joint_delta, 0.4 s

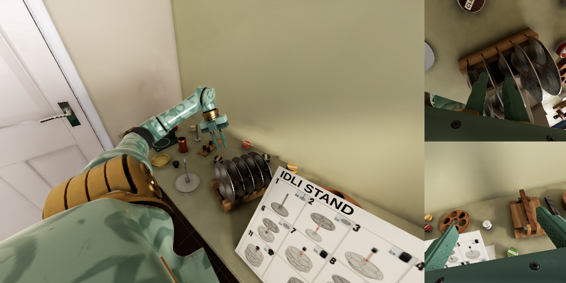R joints 29 110 19 135 -105 65 29, 440 -296 455, 85 18 -50, 22 -98 1, 110. L joints 21 71 9 93 -129 128 11, 425 479 181, 12 -41 -90, 73 -58 37, 22. Torso joints 284. Base. Head 59 34. Camera 134 76 537, 43 70 -56, 85 -52 0

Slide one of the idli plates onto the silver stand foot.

R501499500500501500498500 L806436230363457604581500 B500500500 E500500
